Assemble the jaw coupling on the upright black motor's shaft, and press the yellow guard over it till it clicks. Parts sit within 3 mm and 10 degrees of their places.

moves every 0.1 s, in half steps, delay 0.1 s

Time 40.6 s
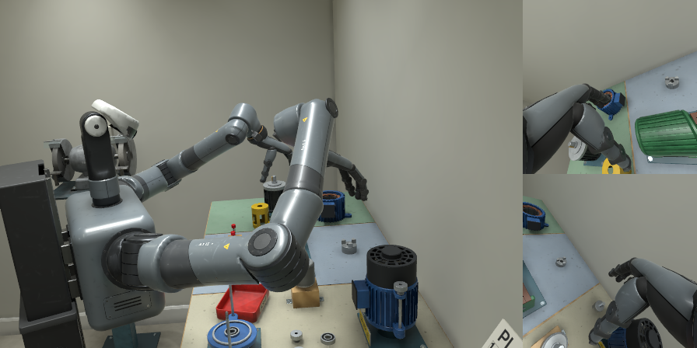C517 R536603523501600500591499541096t517487622i529606624m506607625r482607621e499595434 L507618617500600500409500459096t517513622i529394623m506393625r482393621e413617637

hold
R500496500 L500496500
R500490500e500490500 L500490500e500490500
R500480500e500478500 L500480500e500478500
R498468499e500468500 L498468499e498468499
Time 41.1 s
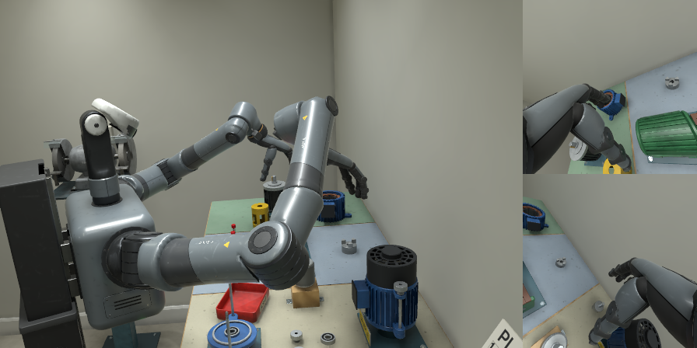C517 R536601523501600500591499541096t517487622i529606624m506607625r482607621e499592434 L507615617499600500409500459096t517513622i529394623m506393625r482393621e413615637

R498460499e500460500 L498460499e500460500
R500452500e499456502 L500452500e501454498
R500450500e501458503 L500450500e503456499
R500454500e501458503 L500452500e503458499
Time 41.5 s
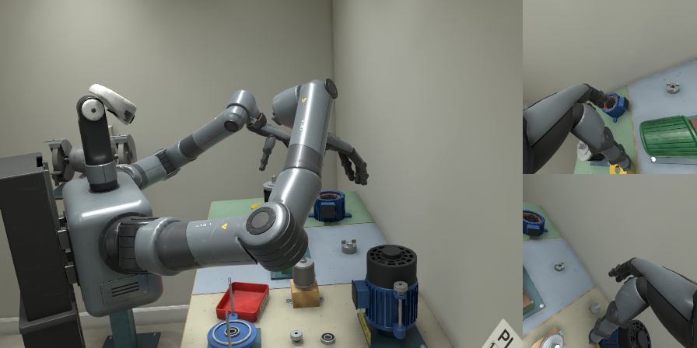C517 R536591523501600500591499541096t517487622i529606624m506607625r482607621e499583434 L507605617500600500409500459096t517513622i529394623m506393625r482393621e413605637

R500458500e500458500 L500458500e500460500
R500458500e500458500 L500460500e500460500
R498458499e500458500 L500458500e500458500
R498460499e499460497 L500460500e498460499
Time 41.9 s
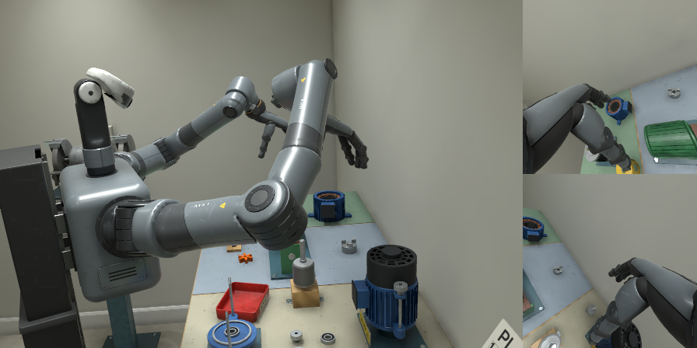C517 R536581523501600500591499541096t517487622i529606624m506607625r482607621e499574434 L507596617500600500409500459096t517513622i529394623m506393625r482393621e413596637

R500456500e500456500 L500456500e500456500
R500454500e500456500 L498454499e500456500
R500458500e500458500 L498458499e497458501
R500460500e500460500 L500462500e497460501
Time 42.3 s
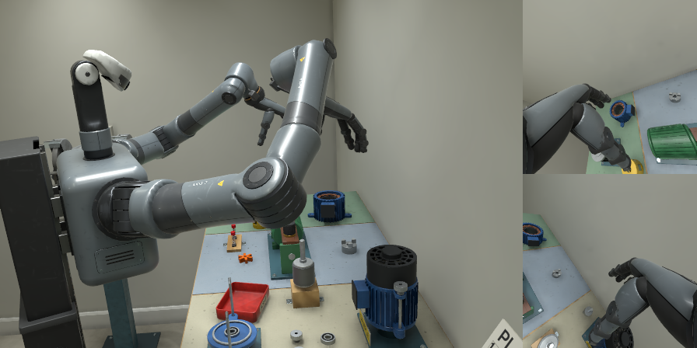C517 R536572523501600500591499541096t517487622i529606624m506607625r482607621e499564434 L507586617500600500409500459096t517513622i529394623m506393625r482393621e413587637

R500460500e500460500 L500460500e500460500
R500462500e498460499 L500460500e500460500
R500466500e500464500 L500464500e500464500
R498462499e500464500 L499462502e500464500
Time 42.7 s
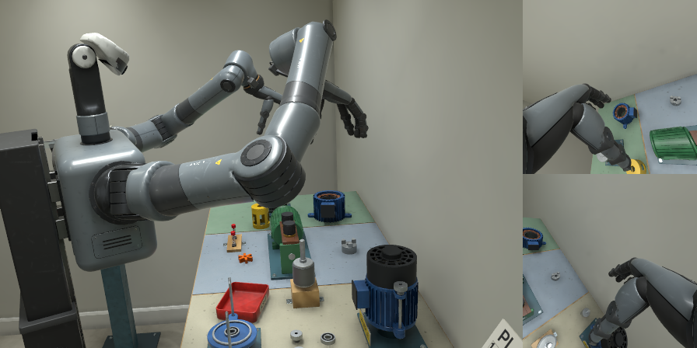C517 R536564523501600500591499541096t517487622i529606624m506607625r482607621e499556434 L507578617499600500409500459096t517513622i529394623m506393625r482393621e413578637

R498464499e500462500 L500464500e500464500
R500460500e500462500 L500462500e500462500
R500460500e500462500 L500462500e500462500
R500464500e500462500 L500464500e500462500
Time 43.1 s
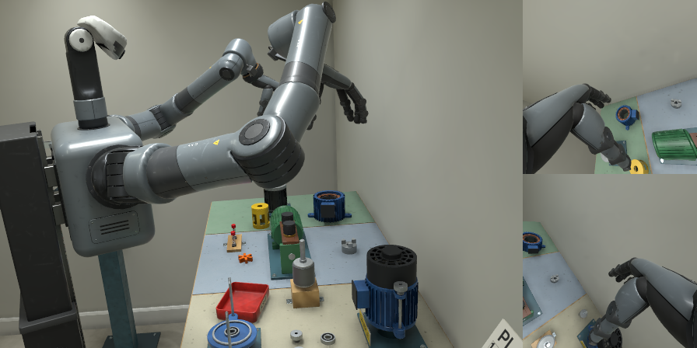C517 R536555523501600500591499541096t517487622i529606623m506607625r482607621e499547434 L507570617500600500409500459096t517513622i529394623m506393625r482393621e413570637

R500466500e499462497 L498466499e497464501
R500470500e499464497 L498468499e496464500
R498478499e499472497 L500476500e496472500
R500488500e499486497 L500488500
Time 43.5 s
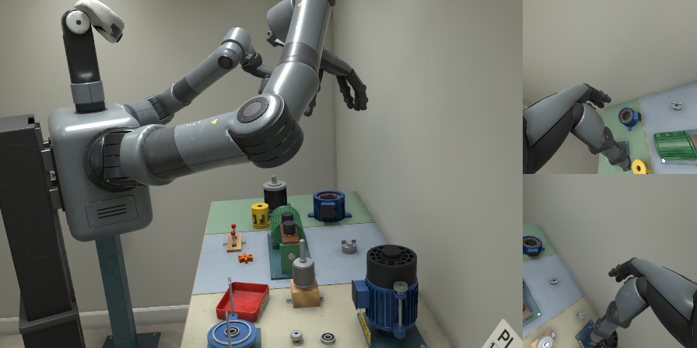C517 R535548523501600500591499541096t517487622i529606623m506607625r482607621e499540434 L507563617500600500409500459096t517513622i529394623m506393625r482393621e413562637

hold
hold
hold
hold
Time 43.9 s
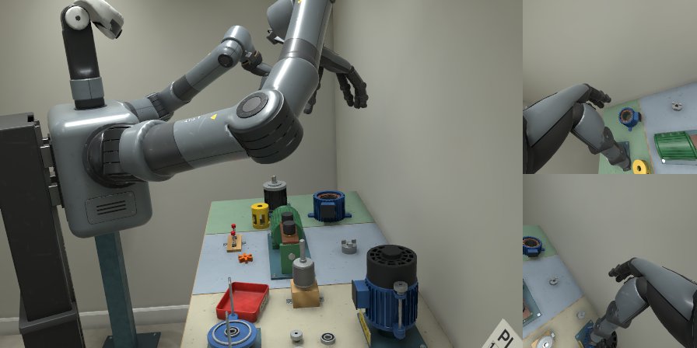C517 R536548523501600500591499541096t517487622i529606623m506607625r482607621e499540434 L507563617499600500409500459096t517513622i529394623m506393625r482393621e413562637

hold
B500500494
B500500480
R499500497 L501500498 B500500461
L503500495 B500500445
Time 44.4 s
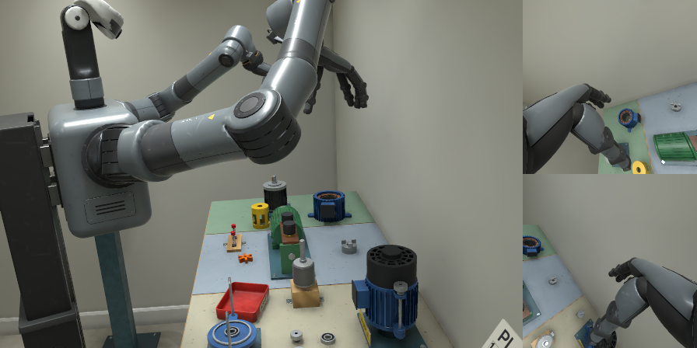C517 R536548519501600500593499538096t517487622i529606623m506607625r482607621e495540428 L510563614500600500407500463096t517513622i529394623m506393625r482393621e419562636

R503500490 L504498491 B500500438
B500500439
L499498497 B500500447
B500500461
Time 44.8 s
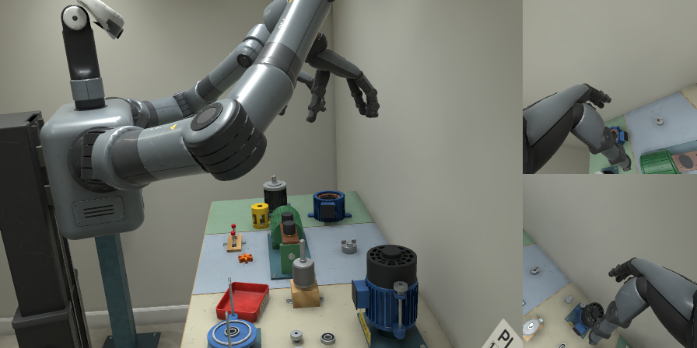C517 R535548489501600500598499519096t517487622i529606623m506607625r482607621e478540411 L530563587499600501402500482096t517513622i529394623m506393625r482393621e442562629

B500500480
L498500508
R501500506 L498500508
hold
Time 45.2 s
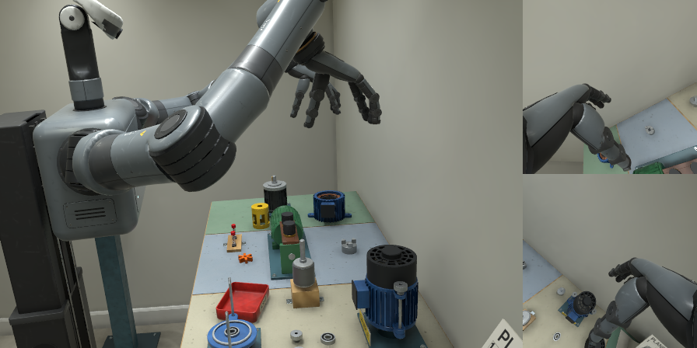C517 R534548484501600500599499515096t517487622i529606623m506607625r482607621e475540408 L532563582500600501401500485096t517513622i529394623m506393625r482393621e446562627

hold
hold
hold
E510505
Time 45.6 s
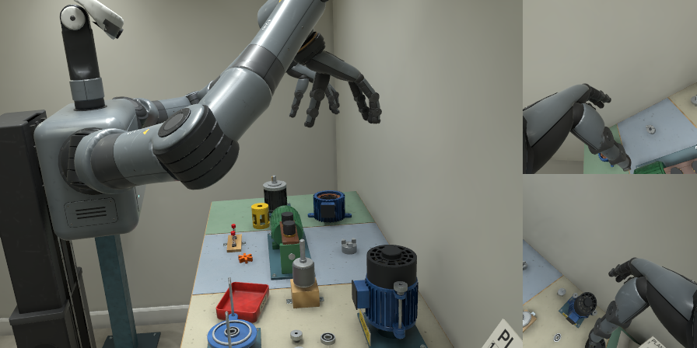C517 R534548485501600500599499515096t517487622i529606623m506607625r482607621e475540408 L532563583500600500401500485096t517513622i529394623m506393625r482393621e446562627

E533517
E557531
E569537
E558531
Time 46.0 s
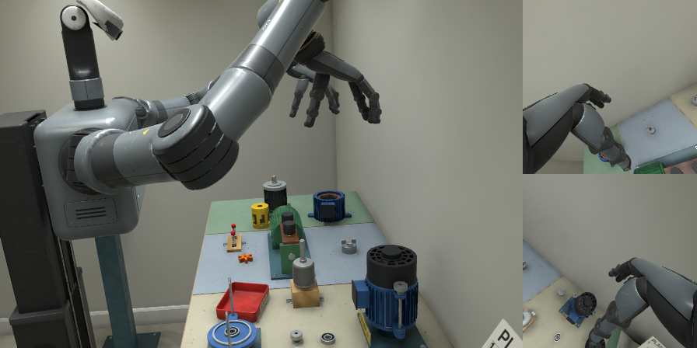C517 R534548485501600500599499515096t517487622i529606623m506607625r482607621e475540408 L532563583500600500401500485096t517513622i529394623m506393625r482393621e446562627

hold
hold
hold
hold
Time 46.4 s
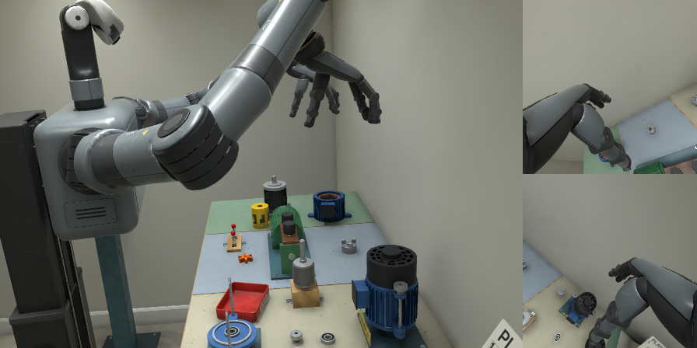C517 R534548485501600500599499515096t517487622i529606623m506607625r482607621e475540408 L532563583500600500401500485096t517513622i529394623m506393625r482393621e446562627

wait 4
Lr501508501
Lr503537497
Lr505563472
Lr504556453
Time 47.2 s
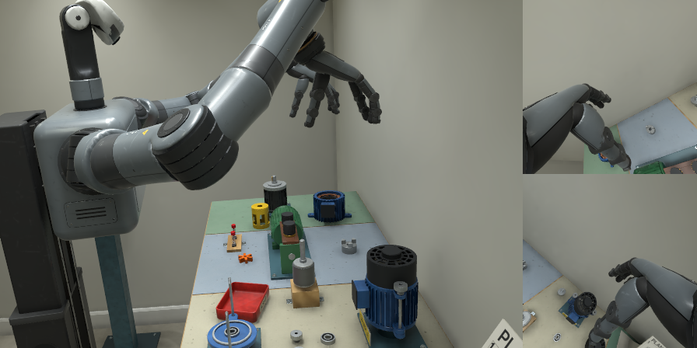C517 R534548485501600500599499515096t517487622i529606623m506607625r482607621e475540408 L532563583500600500401500485096t517513622i529394623m506393625r484416621e446562627

Lr502530451
hold
Lr500500489
Lr500500496
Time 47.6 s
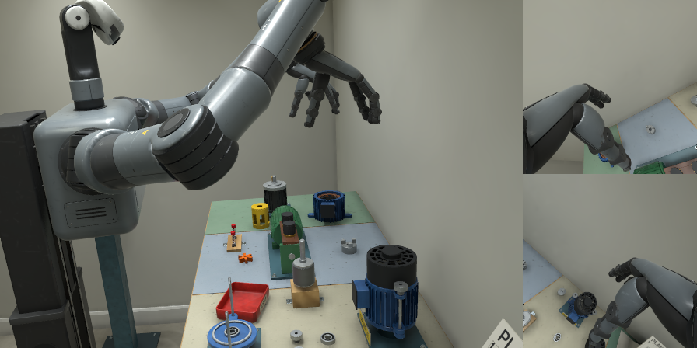C517 R534548485501600500599499515096t517487622i529606623m506607625r482607621e475540408 L532563583500600500401500485096t517513622i529394623m506393625r487460569e446562627

L503512499500494500500t500495501i499505501m500506500
L511536497500482500500t500489502i499511501m500511500
L520564494500468500500t500487502i499511501m500512500
L527586490500456500500t500488501i499512500m500512500
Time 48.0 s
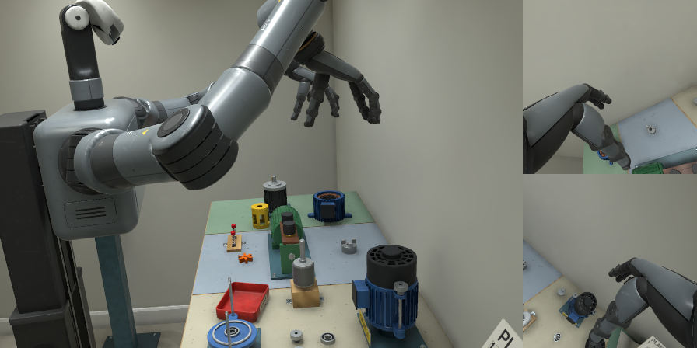C517 R534548485501600500599499515096t517487622i529606623m506607625r482607621e475540408 L533568583500600500403500476089t517507623i528402625m506401625r487460567e447565626

L531600491500450500500i499510500m500511500
L532604489500448500500i500505500m500505500
L531604491500446500500t500497498i500504500m500505500
L531602491501446498500t500499500i500503500m500503500
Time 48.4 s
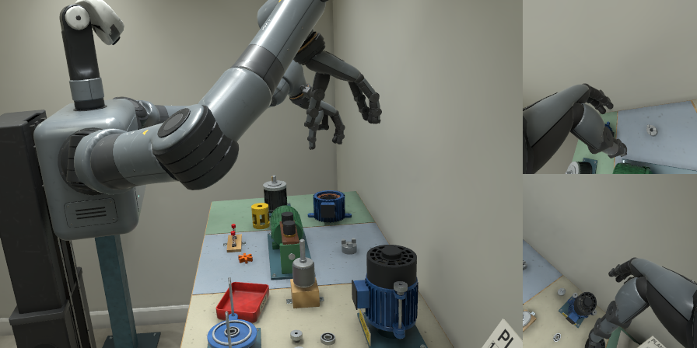C517 R534548485501600500599499515096t517487622i529606623m506607625r482607621e475540408 L540589581499600500419499442068t517497624i527412625m506412625r487460567e454574619

L531602491501448498500t500483500i499512499m500512498r500500498
L530602490500448500500t500497500i500501500m500501500r500500499e535536446
L530604490500448500500t500488499i500504500m500505499r500500499e535532442
L531602491501448498500t500505499i501494500m500494501r500500501e536532433
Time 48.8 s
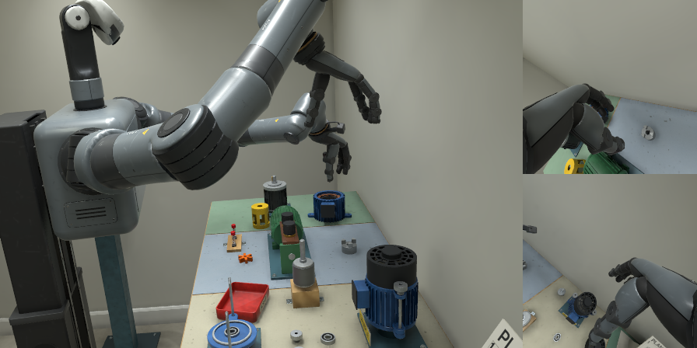C517 R534548485501600500599499515096t517487622i529606623m506607625r482607621e475540408 L547612579499600500448499414053t517488624i527419625m506418624r487460566e461582607

L531602491501448498500e535532423
L530602490500448500500e536526414
L527592490500456500500e529518417
L519572493501468498500t500502500e522510434
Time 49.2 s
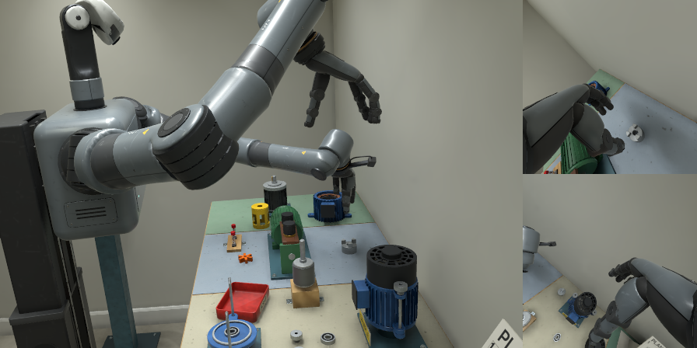C517 R534548485501600500599499515096t517487622i529606623m506607625r482607621e475540408 L554635577499600500485500401060t517491623i527415624m506414625r487460567e469588589

L511550497499480497500
L503534499
L500520500500498500500
L499510502
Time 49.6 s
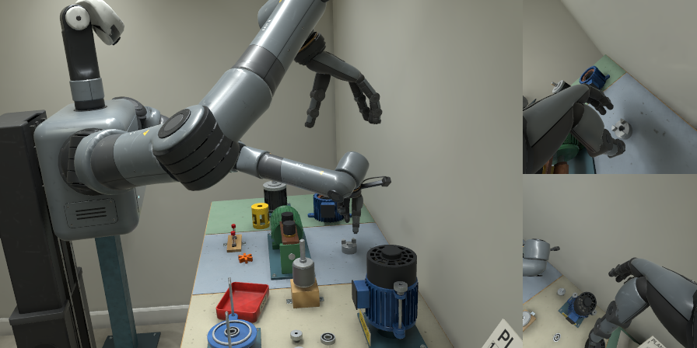C517 R534548485501600500599499515096t517487622i529606623m506607625r482607621e475540408 L556645576500600500498500400062t517493623i527414624m506414625r487460567e470589582

L500504500
L500502500
hold
hold
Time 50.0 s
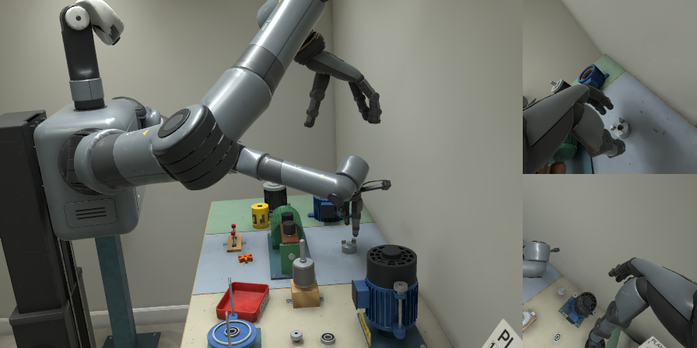C517 R534548485501600500599499515096t517487622i529606623m506607625r482607621e475540408 L556646576500600500498500400062t517493623i527414624m506414625r487460567e470589582

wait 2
L496516507
L491534515t500496500i500503500m500503500
L490550517t500497500i500502500m500501500
L492554514498500499500t500493500i500504500m500503499r500500499
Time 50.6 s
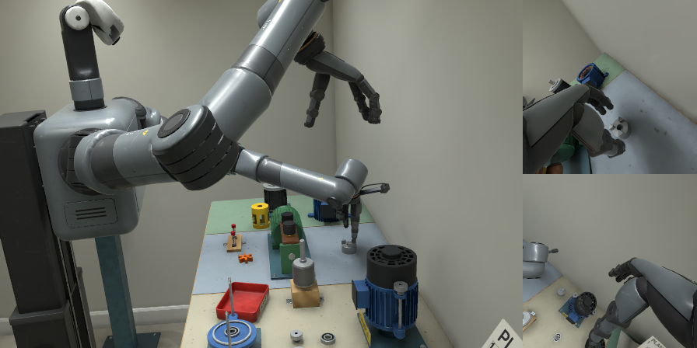C517 R534548485501600500599499515096t517487622i529606623m506607625r482607621e475540408 L555651578500600500498500400060t517491623i527416624m506415625r487460567e469592583

L493552508t500499500i500501500m500501500r500499500
L498542503t500496500i500503500m500502500r500500499
L499530497t500499500r500500501
L499520497t500496500i500505500m500505500
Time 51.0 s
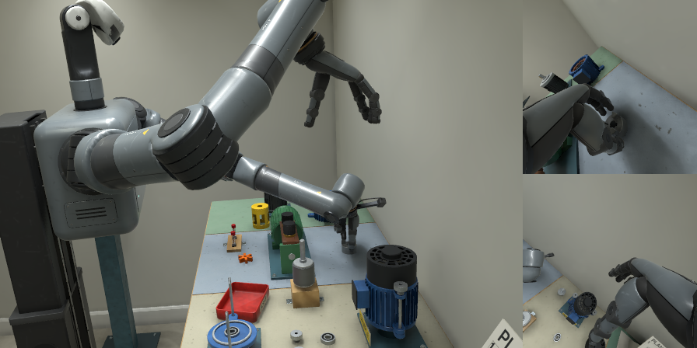C517 R534548485501600500599499515096t517487622i529606623m506607625r482607621e475540408 L554661579500600500498500400053t517487623i527418624m506417624r487460566e468594580

Lm500505500
Lt499500500i500500501m500501500
Lt500496500i500502500m500501500r500500499
Lt500499500m500502500r500500499
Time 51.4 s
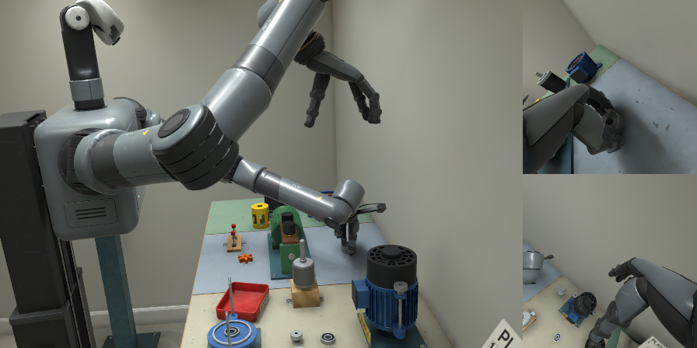C517 R534548485501600500599499515096t517487622i529606623m506607625r482607621e475540408 L554663579500600500498500400048t517485623i526421625m506420624r487460567e468595579

L500500500t500493500i499508500m500508500
Lt500490500i499510500m500512500
Lt500497500i500501500m500501500
Lt501495499i500500499m500499499r500500498
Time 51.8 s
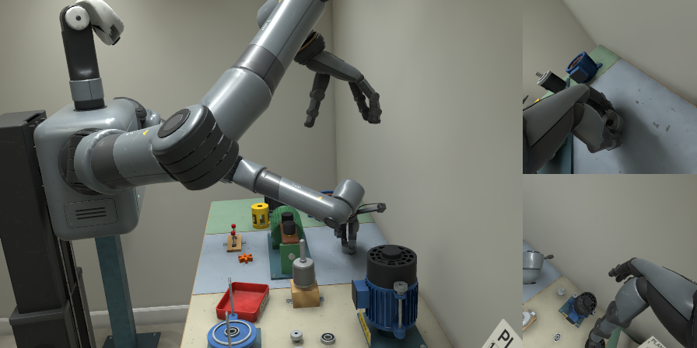C517 R534548485501600500599499515096t517487622i529606623m506607625r482607621e475540408 L554663579500600500498500400038t517481624i526427625m506427625r487460566e468595579

Lt501491498i500501499m500500498r500500497
hold
Lt500491499i499507499m500506499r500500497
Lr500500497
